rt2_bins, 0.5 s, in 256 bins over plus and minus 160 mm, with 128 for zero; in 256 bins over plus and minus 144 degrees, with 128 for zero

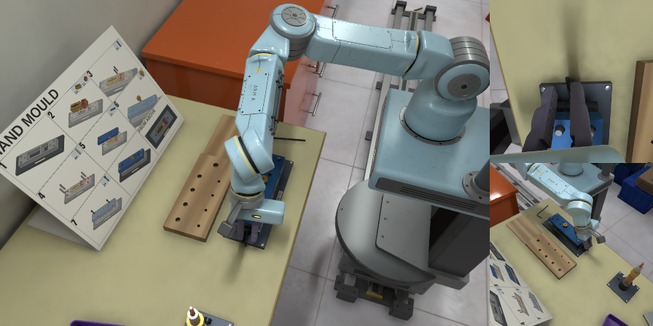R 422 485 786, -5 34 -94, 99 14 0, 17. Camera 289 852 1520, 21 -58 -79, -95 -33 -1

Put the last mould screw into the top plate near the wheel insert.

0 128 127 121 128 128 128 194
